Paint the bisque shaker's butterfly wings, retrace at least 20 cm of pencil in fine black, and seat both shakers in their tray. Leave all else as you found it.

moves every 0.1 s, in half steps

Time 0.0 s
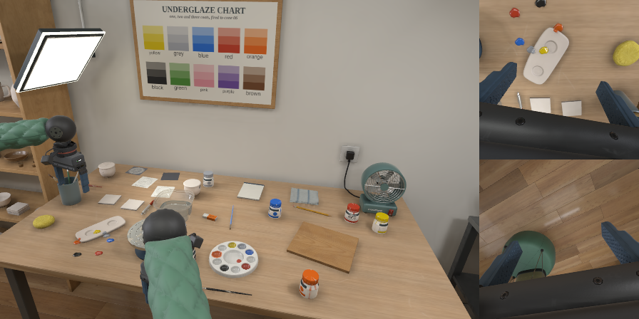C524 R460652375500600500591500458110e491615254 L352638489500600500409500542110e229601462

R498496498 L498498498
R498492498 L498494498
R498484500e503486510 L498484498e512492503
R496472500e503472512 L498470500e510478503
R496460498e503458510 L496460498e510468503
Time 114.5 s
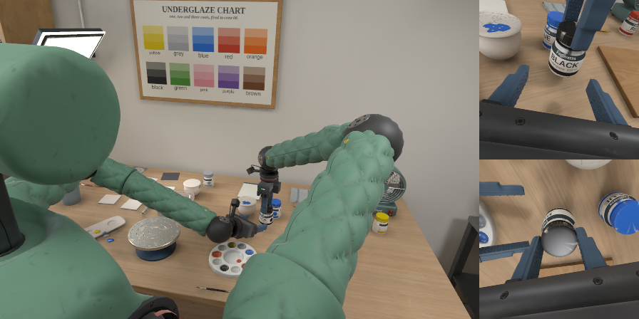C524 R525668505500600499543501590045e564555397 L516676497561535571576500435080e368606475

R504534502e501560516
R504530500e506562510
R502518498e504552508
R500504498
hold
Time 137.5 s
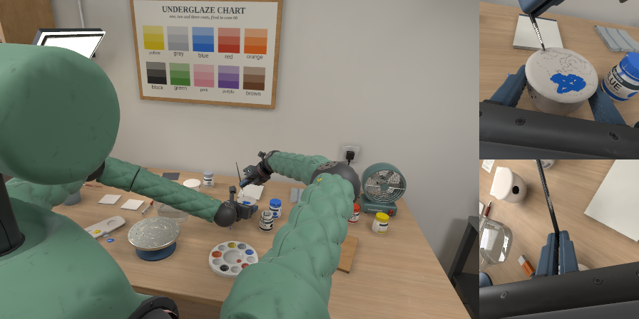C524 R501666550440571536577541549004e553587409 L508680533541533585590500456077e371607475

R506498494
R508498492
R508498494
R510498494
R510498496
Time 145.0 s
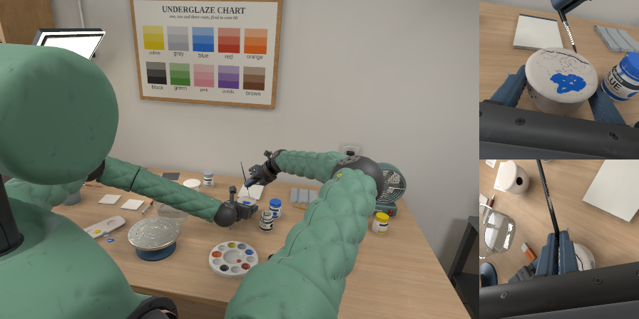C524 R506662542440571536577541549004e563581403 L508680533541533585590500456077e371607475

R502514498
R500508498
R498506496
hold
hold
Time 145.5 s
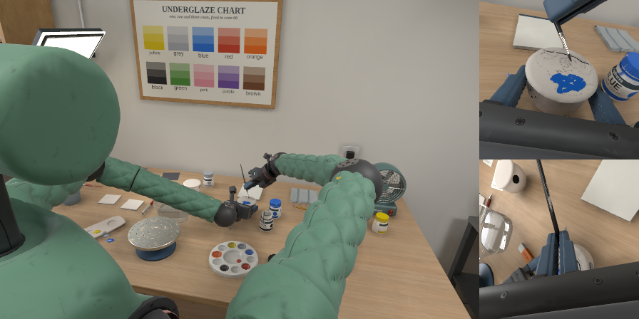C524 R506664542439571537577541549004e562583403 L508680533541533585590500456077e371607475

hold
R502500498
R504502500
R502504500
R502502498
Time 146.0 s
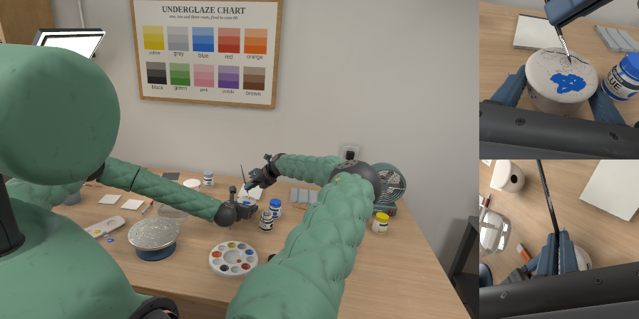C524 R506665542439571536577541549004e562584403 L508680533541533585590500456077e371607475

R500500498
R502500498
R502498500
R506498502
R508498504500500500500
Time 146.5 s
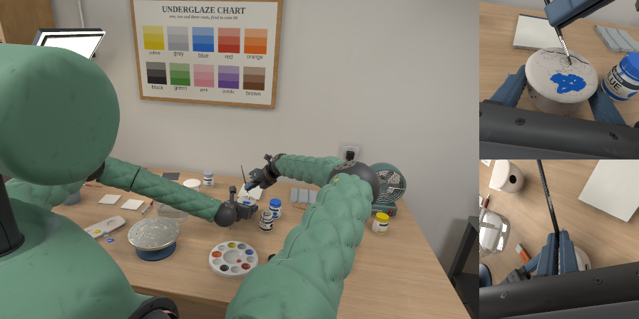C524 R507666543439571536577541549004e561585404 L508680533541533585590500456077e371607475

R508498502
R508498500
R510498497
R508498498
R504498500
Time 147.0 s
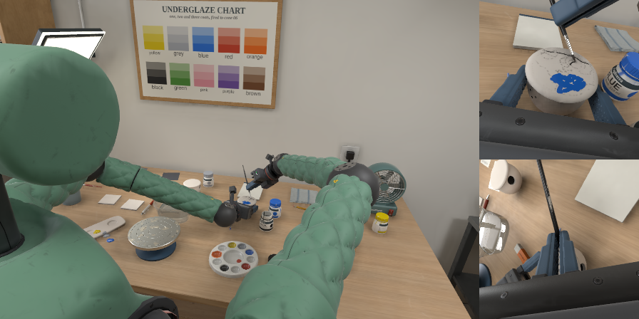C524 R508666544439571536577542549004e561586404 L508680533541533585590500456077e371607475

R498498502
R494498502
R492498500
R490498499
R490498497
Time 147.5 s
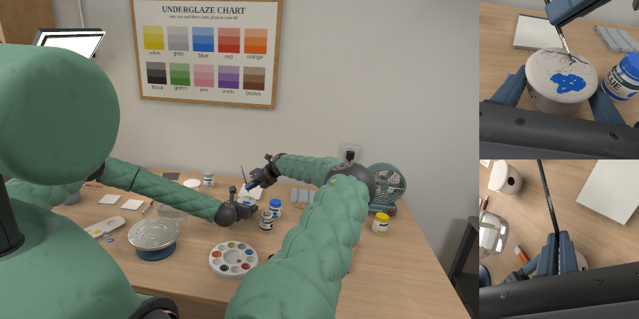C524 R507666544439571536577541549004e560586405 L508680533541533585590500456077e371607475

R492498494
R496496492
R498496492
R499496490
R501496488
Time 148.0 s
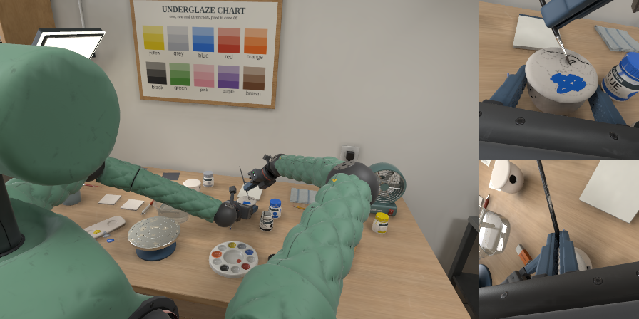C524 R506666543439571536577541549004e561585404 L508680533541533585590500456077e371607475

R503496488
R503498490
R503498490
R506498492
R508498494
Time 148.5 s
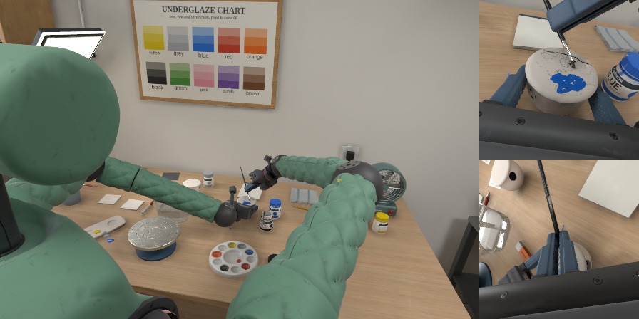C524 R507666541439571536577541549004e563584403 L508680533541533585590500456077e371607475

R508498494
R508498496
R510498497
R508498502
R508498504
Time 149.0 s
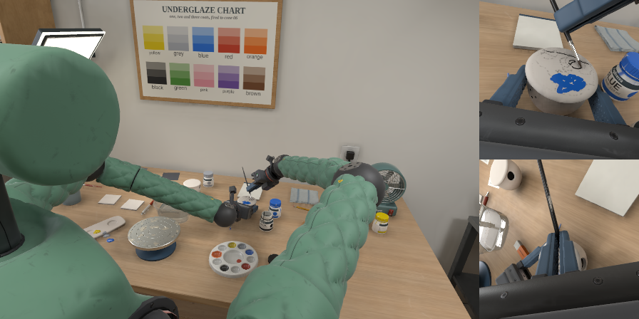C524 R509666541439571536577541549004e563585402 L508680533541533585590500456077e371607475

R506498504
R504498506
R502498506
R502496506
R502494504
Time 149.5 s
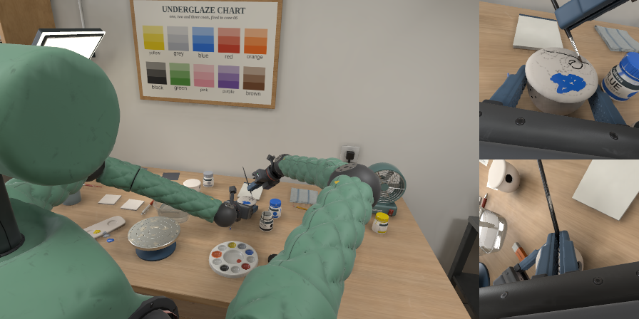C524 R510667543439571536577541549004e562586404 L508680533541533585590500456077e371607475

R500490500
R500480496
R502468496
R502458498
R500454498
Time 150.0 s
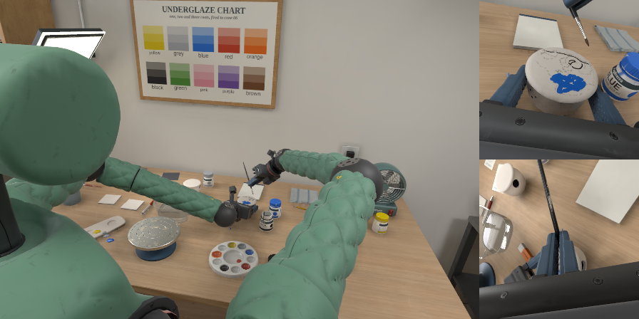C524 R510660544439571536577541549004e562582403 L508680533541533585590500456077e371607475

R500468496
hold
hold
R500496498
hold
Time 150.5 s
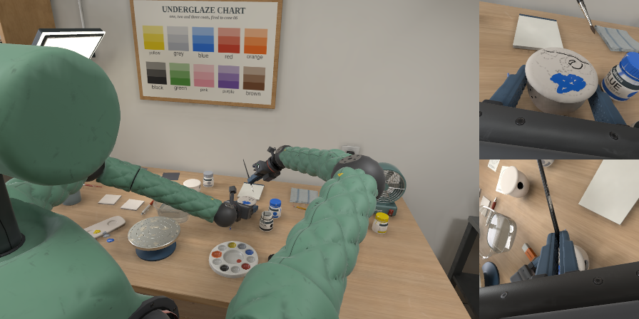C524 R510657544439571536577541549004e563580403 L508680533541533585590500456077e371607475

hold
R503496488506494498500
R509496474514486497500
R521494447530470498500
R530494420544454500500
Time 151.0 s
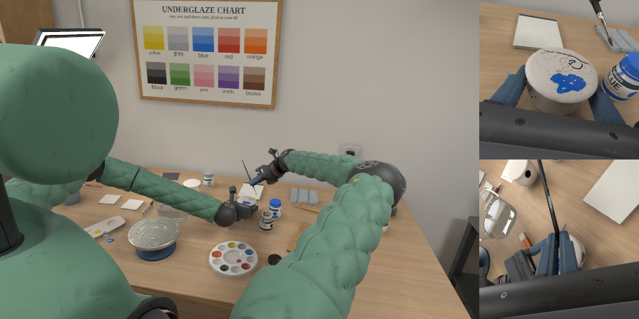C524 R512657536435566537568530567004e570582397 L508680533541533585590500456077e371607475

R535490402555446509500
R533490394555444519500
R535492392549444528500
R531496400540450532500
R520516427525466529500
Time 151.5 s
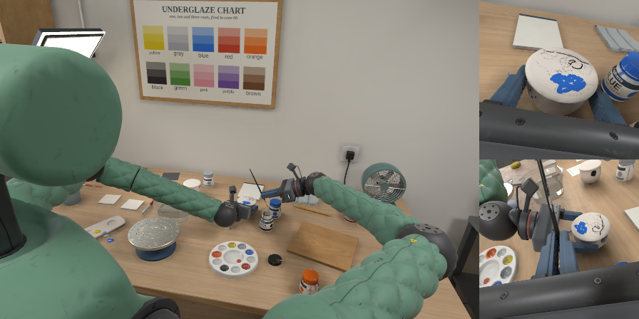C524 R521656510409536523526502597004e592607375 L508680533541534585590500456077e371607475

R510536457513480519500
R501548480e475550517
R500550494502496502500
R498538498
R500528498
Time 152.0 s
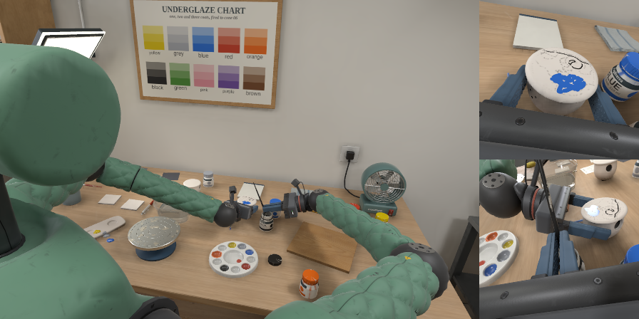C524 R522668506406529518519500598004e591619374 L508680533541534585590500456077e371607475

R500512498
R500500498
R500488498
R500476498
R500456498
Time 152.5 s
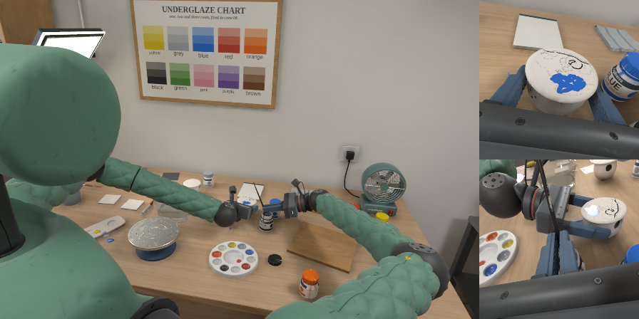C524 R522666506406530518519500598004e591619373 L508680533541533585590500456077e371607475

R498440502500502498500
R491438516496508492500
R480446537487518487500
R460472572475534475500
R447496599460548466500
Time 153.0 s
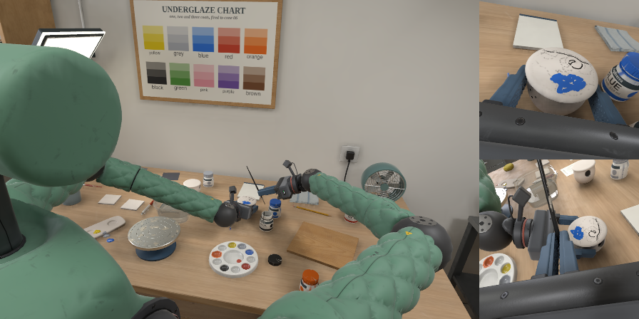C524 R516655518416545529537510592004e590604378 L508680533541533585590500456077e371608475

R439508609450554470500
R441510609445558479500
R449512595447556491500
R456510580452550498500
R474520547470532502500
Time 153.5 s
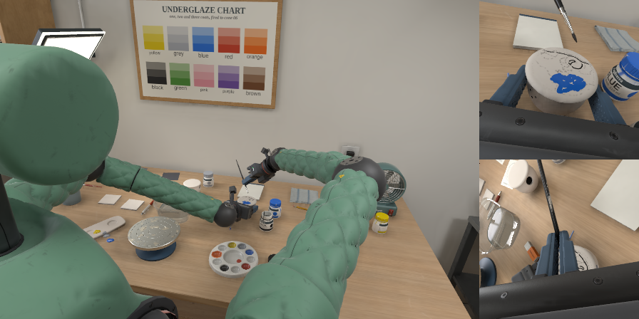C524 R503659543438570536575539553004e564581402 L508680533541533585590500456077e371607475

R487526519488516501500
R500524502496506500500
R500516498
R500510496
R498506496
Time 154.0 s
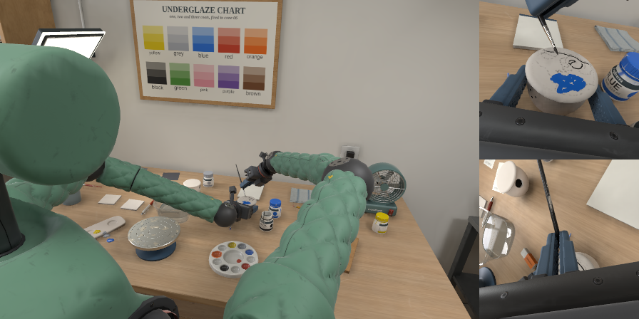C524 R502664545440571536577541549004e558583406 L508680533541533585590500456077e371607475

R500502496
hold
hold
hold
R502500506
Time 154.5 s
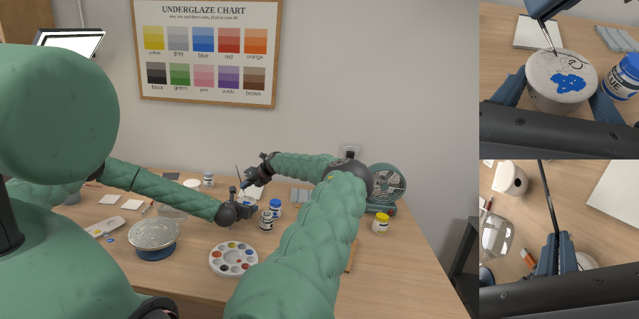C524 R502665545440571536577541549004e558584406 L508680533541533585590500456077e371607475

R505504514
R503506510
R502502502
R502500498
hold
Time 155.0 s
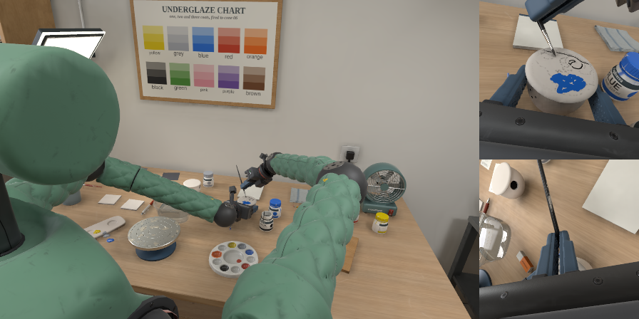C524 R502667547440571536577541549004e556586407 L508680533541533585590500456077e371607475

R496498498
R492498500
R492498500
R494498502
R494498504
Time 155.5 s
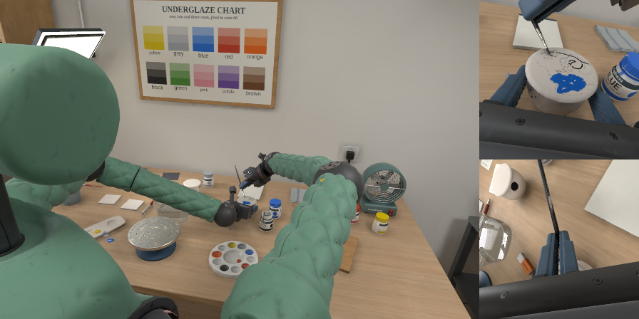C524 R501667548440571536577541549004e554587408 L508680533541533585590500456077e371607475

R494498504
R494498504
R494498502
R494496500
R494496498
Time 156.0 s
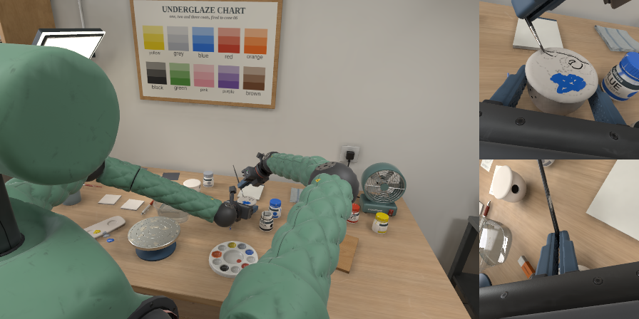C524 R499667549440571536577541549004e552588409 L508680533541533585590500456077e371607475

R494496494
R496498492
R497498490
R499498488
R501498488
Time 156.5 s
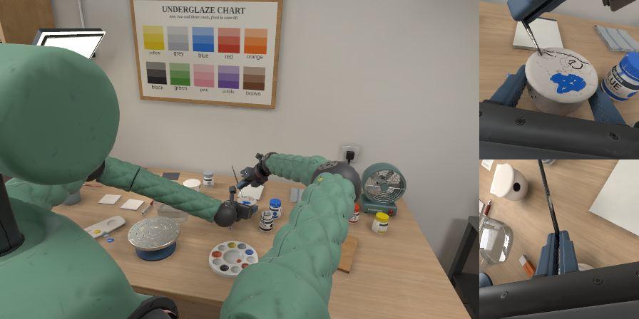C524 R498667548440571536577541549004e553587409 L508680533541533585590500456077e371607475

R503496490
R505496490
R508496492
R508498494
R508498496
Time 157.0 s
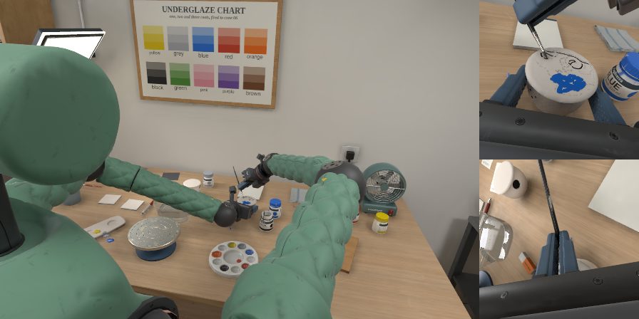C524 R499667546440571536577541549004e555586407 L508680533541533585590500456077e371607475

R508498496
R510498497
R510498499
R508498502
R506498502
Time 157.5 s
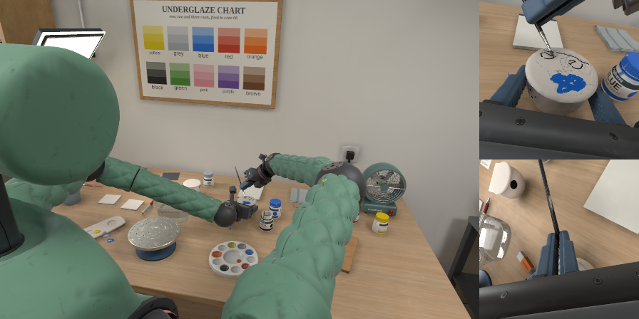C524 R502667547440571536577541549004e555587407 L508680533541533585590500456077e371607475

R506498502
R506498504
R508498504
R508498502
R508496502
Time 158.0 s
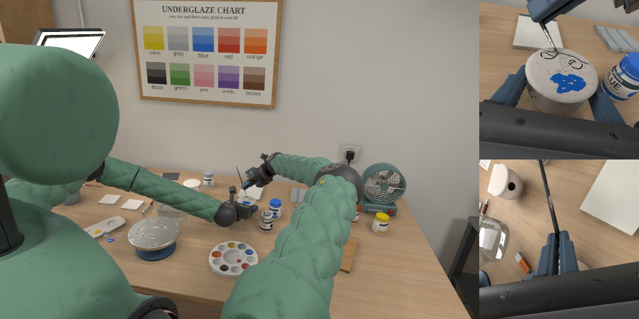C524 R503667548440571536577541549004e554588408 L508680533541533585590500456077e371607475

R506494500
R502490498
R502480496
R500468496
R500458496
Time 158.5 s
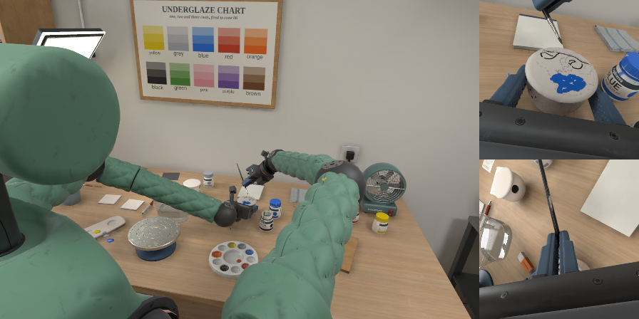C524 R504663548440571536577541549004e555586408 L508680533541533585590500456077e371607475

R500454496
R502466498
hold
R498498496500500502500
R500498496
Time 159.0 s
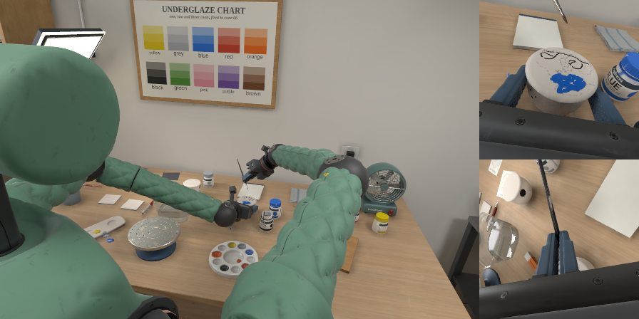C524 R504658548439571536577541549004e556582407 L508680533541533585590500456077e371607475

R502496494502500500500
R505494486508494498500
R512494469516484497500
R529494440532468498500
R542494410546454502500
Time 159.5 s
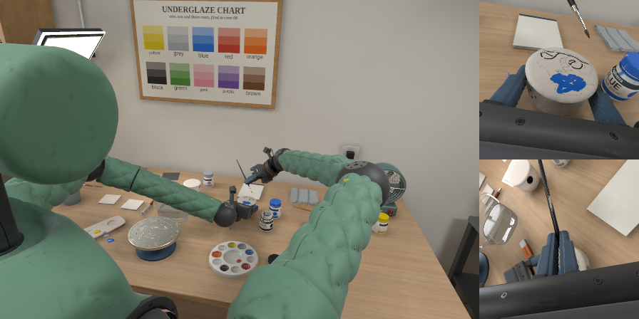C524 R508658539434565537568529568004e566583401 L508680533541533585590500456077e371607475

R551490391555448509500e608588414
R548486387553446519500
R546486386548448530500
R543492390540452534500
R534510416528464531500
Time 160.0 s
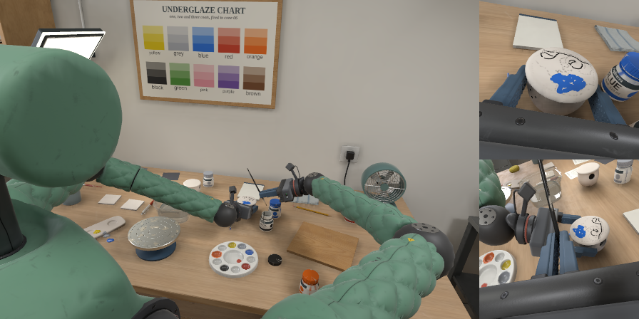C524 R520656511409534524527502596004e591608376 L508680533541534585590500456077e371608475

R519532447515476521500
R507548474507488512500
R500552492
R498542498
R500530498
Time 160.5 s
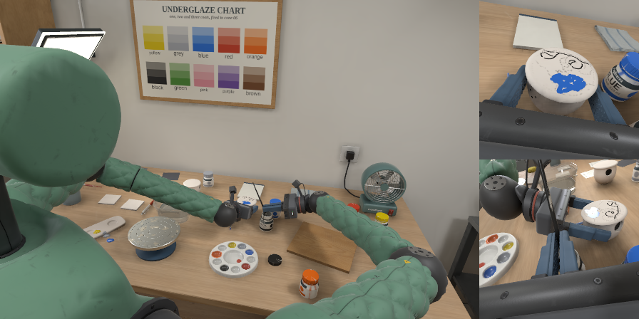C524 R522668506405526518519500598004e590621373 L508680533541534585590500456077e371608475

R500514498
R500502498
R500490498
R500478498
R498458498
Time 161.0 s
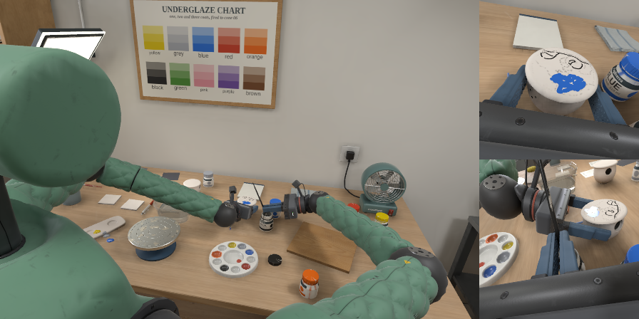C524 R522666506405526519519500598004e590621373 L508680533541533585590500456077e371608475

R498438500498502498500
R491436514496508492500
R480446537489518485500
R459472570475534471500
R449498597458548464500e438390589
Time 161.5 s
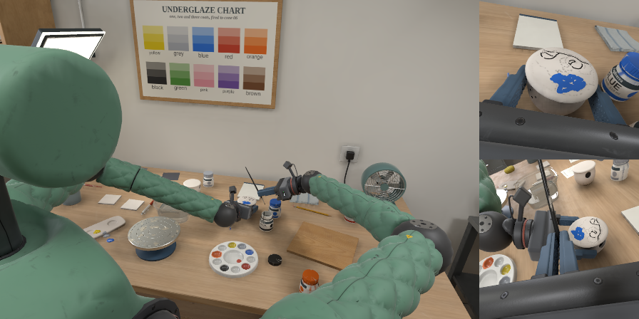C524 R516655517415544530538510592004e591606377 L508680533541533585590500456077e371608475

R441510607448554469500e405384609
R443512603443558477500e378394616 Le514510499
R450512591443556489500e369428607
R458512576452550498500e374464588
R476522545470532502500e411508559
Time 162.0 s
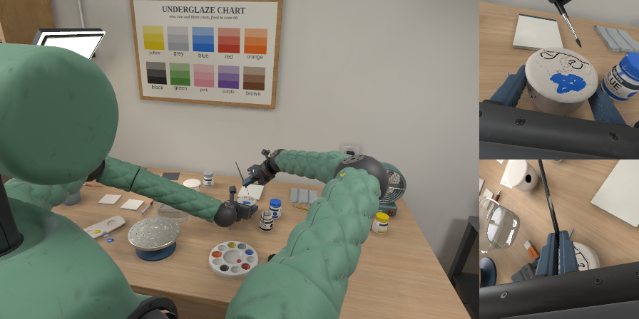C524 R503660542438570536575539553004e564580402 L508680533541533585590500456077e371607475

R491524516488514501500
R500524500
R500516496
R498510496
R498504498
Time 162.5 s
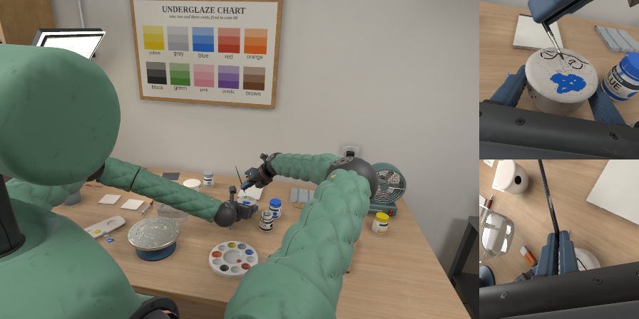C524 R502665543439571536577541549004e560582405 L508680533541533585590500456077e371608475

R500502498
hold
hold
hold
R506500502
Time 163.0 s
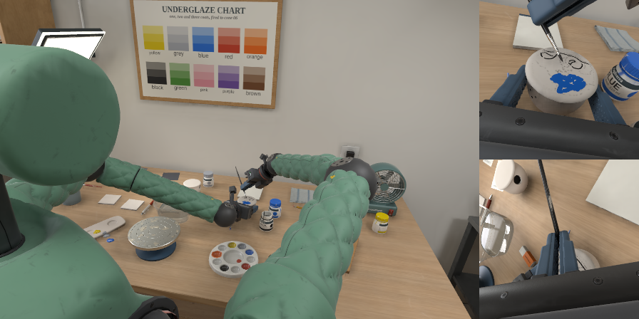C524 R502666543439571536577541549004e560583405 L508680533541533585590500456077e371607475

R512502509
R515502513
R513498511
R510498505
hold
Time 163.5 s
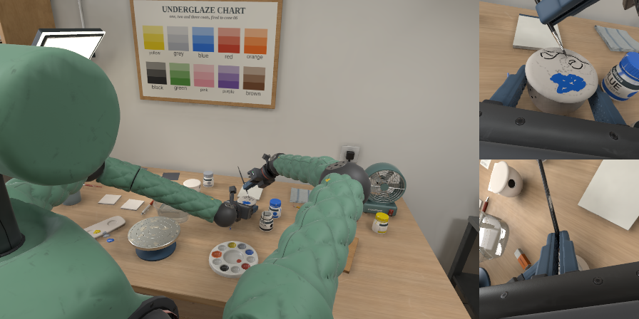C524 R505667546439571536577541549004e557586406 L508680533541533585590500456077e371607475

R502500498
hold
R496498496
R492498496
R492498496
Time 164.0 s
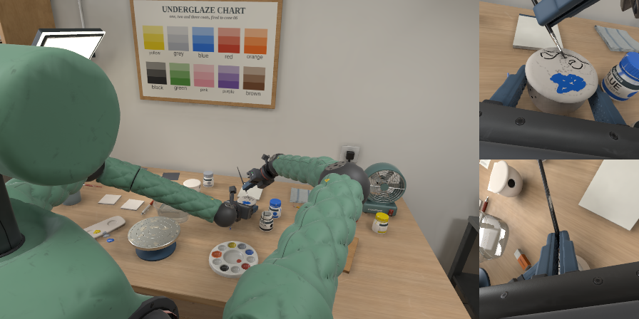C524 R504667546439571536577541549004e557586406 L508680533541533585590500456077e371607475

R492498496
R492498494
R492498492
R494498492
R496498490
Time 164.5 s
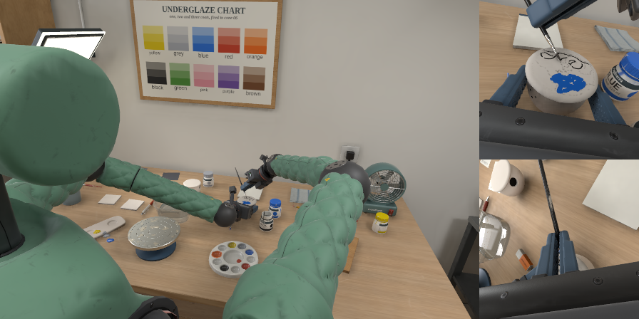C524 R502668545440571536577541549004e557586406 L508680533541533585590500456077e371607475

R497496488
R501496488
R503496490
R503498490
R503496490
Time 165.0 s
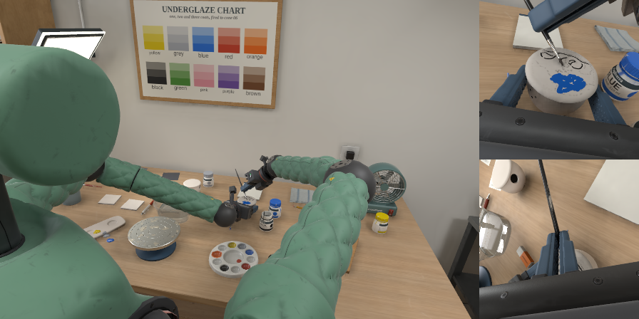C524 R503668543439571536577541549004e559584405 L508680533541533585590500456077e371607475

R506496492
R506498494
R506498496
R506498500
hold
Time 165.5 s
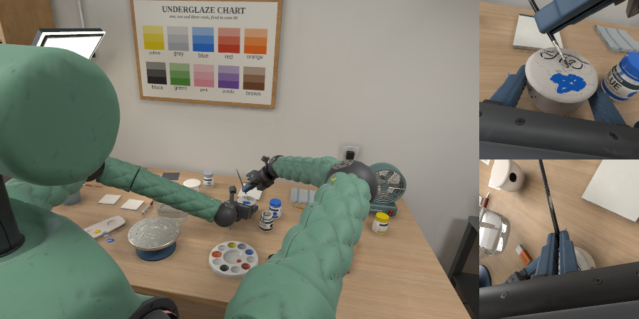C524 R504668543439571536577541549004e560584404 L508680533541533585590500456077e371607475

R502498502
R498498504
R496498506
R496498506
R500496506
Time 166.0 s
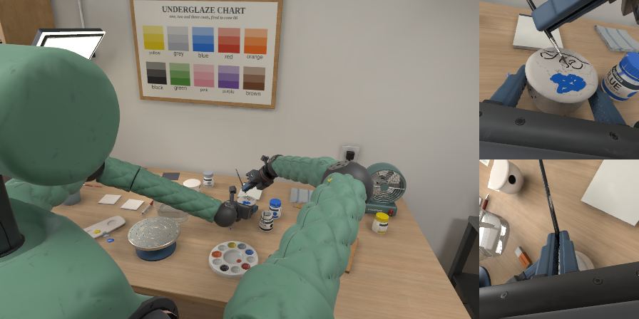C524 R504668544439571536577541549004e558585406 L508680533541533585590500456077e371608475

R502496506
R504496506
R504496504
R506496502
R508498502
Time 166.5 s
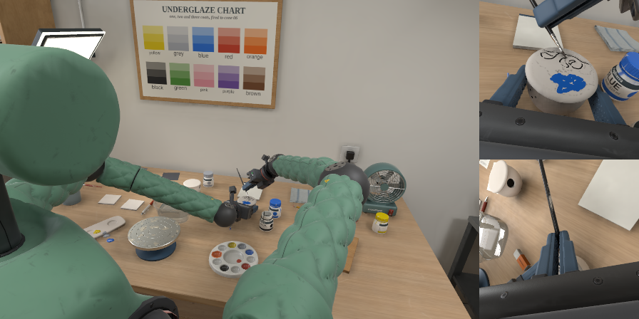C524 R505668546439571536577541549004e557587406 L508680533541533585590500456077e371607475

R508498502
R506496502
hold
R502490498
R502480496
